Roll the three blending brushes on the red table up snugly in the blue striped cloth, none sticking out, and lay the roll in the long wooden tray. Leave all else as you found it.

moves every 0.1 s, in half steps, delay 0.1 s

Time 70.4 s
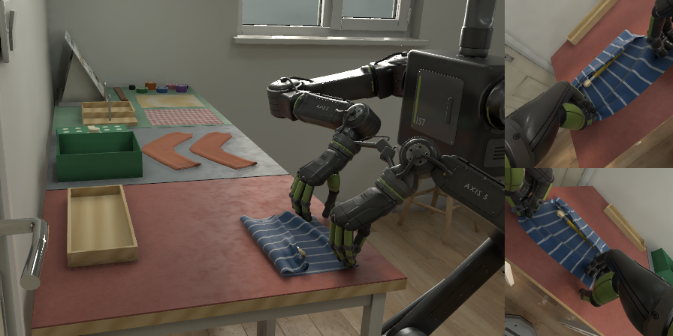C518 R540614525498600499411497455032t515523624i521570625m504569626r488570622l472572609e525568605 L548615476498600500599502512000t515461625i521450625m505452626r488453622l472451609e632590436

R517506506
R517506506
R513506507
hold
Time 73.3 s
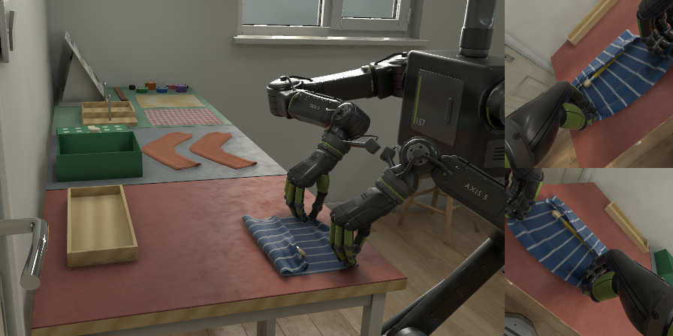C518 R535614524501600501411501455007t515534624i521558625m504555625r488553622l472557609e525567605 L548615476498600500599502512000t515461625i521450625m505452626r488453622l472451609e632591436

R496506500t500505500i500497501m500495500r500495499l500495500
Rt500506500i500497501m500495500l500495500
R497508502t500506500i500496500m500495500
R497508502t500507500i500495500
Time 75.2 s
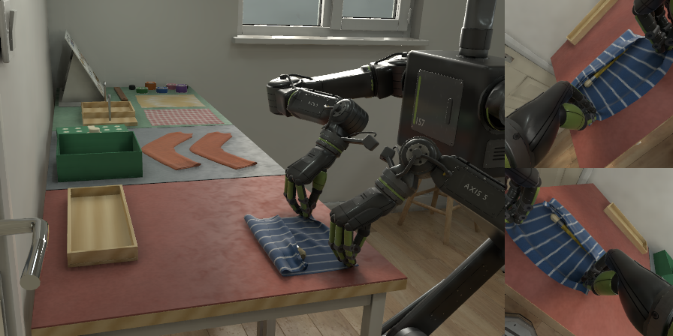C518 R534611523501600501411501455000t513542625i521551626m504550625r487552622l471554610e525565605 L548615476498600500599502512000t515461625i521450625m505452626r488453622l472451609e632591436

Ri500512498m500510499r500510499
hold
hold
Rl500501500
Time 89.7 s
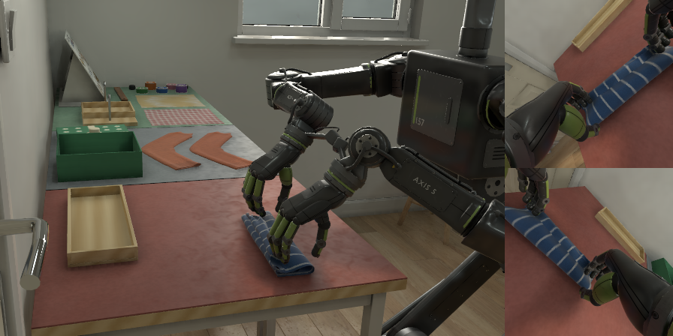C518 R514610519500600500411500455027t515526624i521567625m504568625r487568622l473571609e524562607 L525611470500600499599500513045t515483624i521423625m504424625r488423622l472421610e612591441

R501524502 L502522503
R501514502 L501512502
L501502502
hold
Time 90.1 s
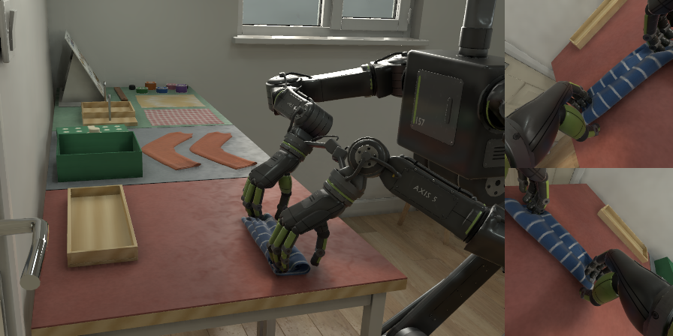C518 R514613519500600499411500455027t515526624i521567625m504568625r487568622l473571609e525565607 L525615470500600499599500512044t515483624i521423625m504424625r488423622l472421610e613592441

Ri500501500 Lm500499500
Ri500502501m500500501
hold
hold
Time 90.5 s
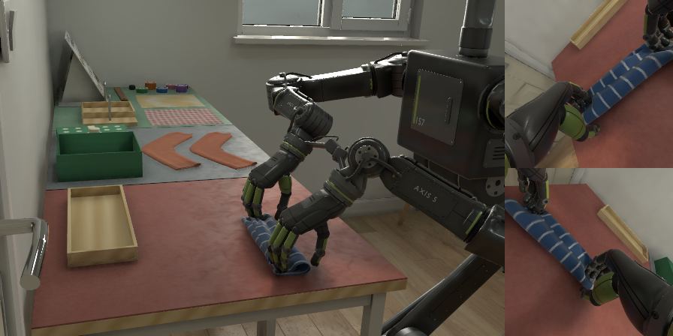C518 R514613519500600499411500455027t515526624i521567625m504567625r487568622l473571609e525565607 L525615470500600499599500512045t515483624i521423625m504423625r488423622l472421610e613592441

Rt500504500i500496500m500495500r500495500l500495500 L501502502t500495500i500505500m500505500r500505500l500503500
Ri500495500 L501504502
R502504503502500499500t500504500i500495500m500495500r500495500l500495500 Lm500505500r500505500l500503500
Rt500504500i500495500m500495500r500495500l500495500 Lt500497500i500504500m500505500r500505500l500504500
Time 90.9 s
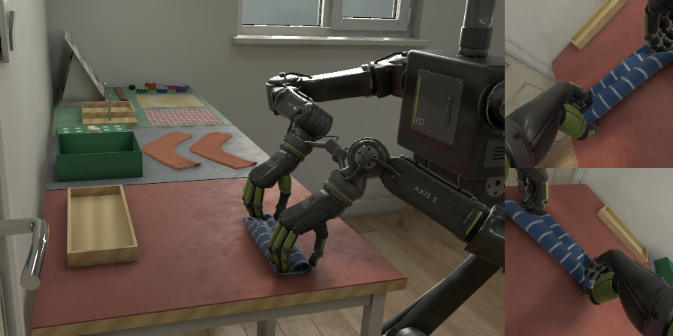C518 R514613519500600499411500455019t515529624i521563625m504563625r487564622l472566609e525565607 L525615470499600499599501512037t515479624i521427625m504428625r488427622l472423610e613592441

Ri500495500m500495500r500495500 Lt500497500i500504500m500505500r500505500
Rt500504500i500495500m500495500r500495500l500496500 Li500504500m500505500r500505500l500504500
Rt500504500i500495500m500495500r500494500l500496500 Lt500497500i500504500m500505500r500505500l500504500
Rt500504500i500495500m500495500r500494500l500496500 Lt500497500i500504500m500505500r500505500l500504500
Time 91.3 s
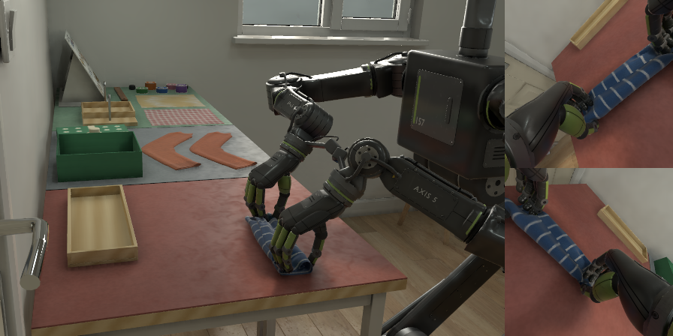C518 R514613519500600500411500455010t515533624i521557626m504557625r487558622l472561609e525565607 L525615470499600499599501512029t515477624i521431625m504433625r488433622l472428610e613592441

Rt500504500i500494500m500495500r500494500l500496500 Lt500497500i500504500m500505500r500505500l500505500
Rt499504500i500494499m500495500r500494500l500496500 Lt500497500i500504500m500505500r500505500l500506500
Rt499505500i500493499m500495500r500494500l500496500 Lt499497500i500504500m500505500r500505500l501506500
Rt499505500m500495500l500495500 Lt499496500i500503500m500505500r500505500l501506500
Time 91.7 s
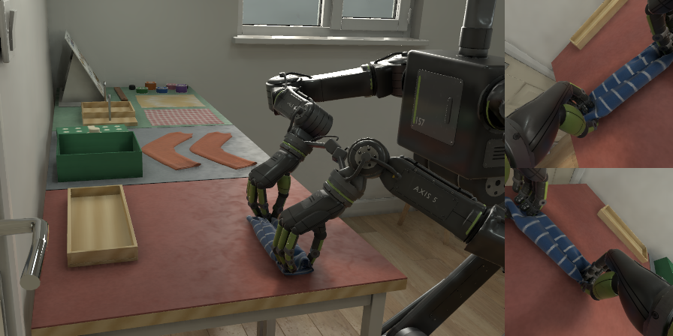C518 R514613519500600500411500455000t515536625i521552626m504552625r487550622l472556609e525565607 L525615470499600499599501512020t516473624i521436625m504439625r488440622l472435610e613592441

Rt500507500i500495499m500495500l500495500 Lt500496500i500503500m500505500r500505500l500506500
Rt500508498i500496499m500498499l501495500 Lt500496500i500503500m500505500r500505500l500506499
Rt501515495i499493497m501496498 Lt500496500i500503500m500505500r500506500l500506499
Rt501520493i499490496m501494497 Lt500496500i500503500m500505500r500506500l500506500
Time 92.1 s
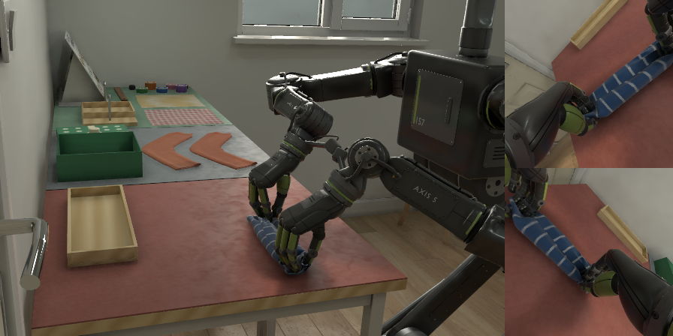C518 R514613519500600500411500455000t515536626i521550626m504550626r487547622l472550609e525565607 L525615470499600499599501512011t515469624i521441625m504445625r488446622l472442609e613592441

Rt501520493 Lt500495500i500503501m500505500r500506500
Lt500495500i500503501m500505500l500505500
Lt500494500i500504500m500505500l500505500
Lt500494500i500506500
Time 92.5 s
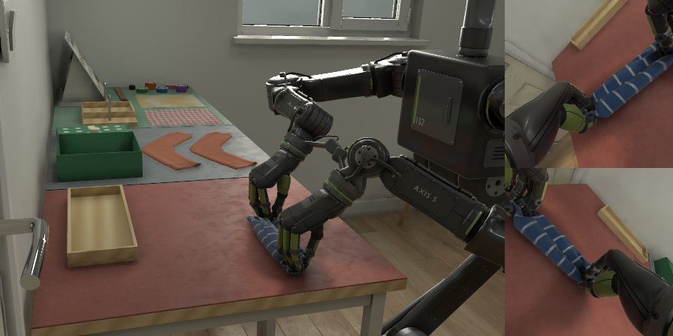C518 R514613519500600500411500455000t516537626i522550626m504549626r487547622l473549609e525565607 L525615470499600499599501512003t516465625i521444626m504450626r488453622l472449609e613592441

Lt499493500i500506500
Lt499492499i500506498m500501499
Lt500492498i500504499m500504499
Lt501486496i499507498m500505498
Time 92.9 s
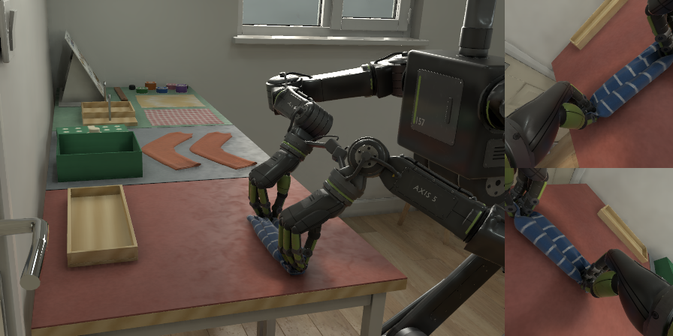C518 R514613519500600500411500455000t516537626i522550626m504549626r487547622l473549609e525565607 L525615470499600499599501512000t515464626i521448626m504451626r488453622l472451609e613592441

Lt501481493i499510496m501507497
Lt501480493i499510496
hold
hold
hold
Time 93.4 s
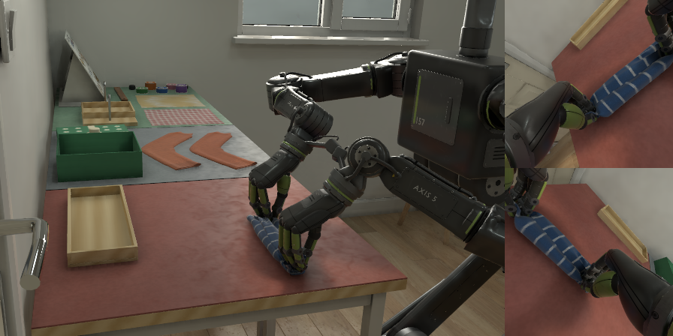C518 R514613519500600500411500455000t516537626i522550626m504549626r487547622l473549609e525565607 L525615470500600499599501512000t516463626i522449626m504451626r488453622l472451609e613592441

hold
R499488503 L500486500
R498472501e496478497 L497468499
R495462498 L493456499
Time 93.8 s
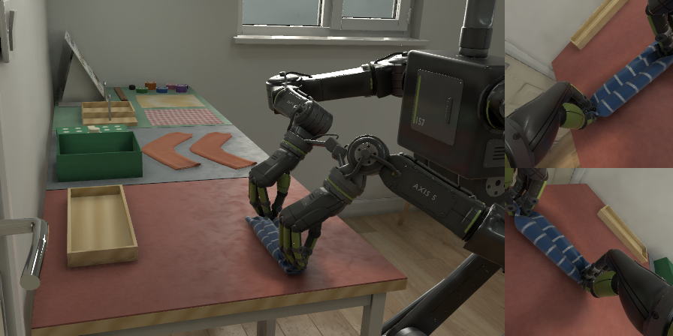C518 R514612519500600500411500455000t516538625i523550626m504548626r487547622l473549609e525565607 L525613470500600499599500513000t516462626i522449626m504452626r488453622l472451609e613592441

R496458500 L494452501
R493458499 L491448500
R487456498 L490448499
R485458497 L487446498
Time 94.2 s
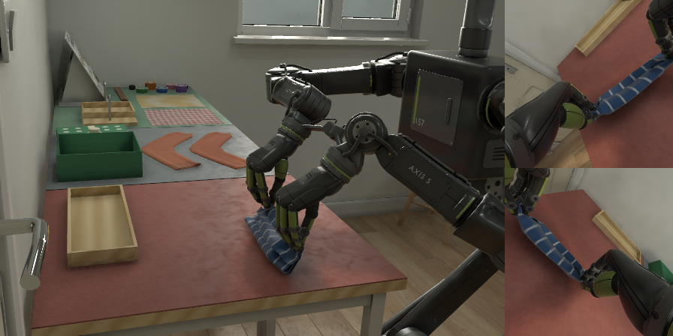C518 R512604518500600500411500455000t516538625i523550626m504548626r487547622l473549609e524559606 L523603469500600499599500513000t516462626i522449626m504452626r488453622l472451609e608589441

R481456495 L485448497
R478456494 L491466500
R479458496 L498486501
R487472498
